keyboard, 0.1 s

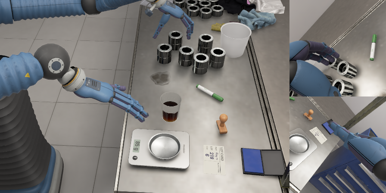R -129 729 677, 0 100 0, 100 0 2, 41, tips 83 104 92, 26 154 119, 4 167 123, -17 156 119. L 102 813 1201, 0 100 0, -100 0 -2, 116, tips 15 27 139, 23 -111 142, 6 -111 142, -10 -112 137. Camera 1052, -1 69 72, 100 1 0

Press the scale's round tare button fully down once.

R> x10 thumb -1 -1 2 index 0 -2 3 middle 0 -2 3 ring 0 3 -2
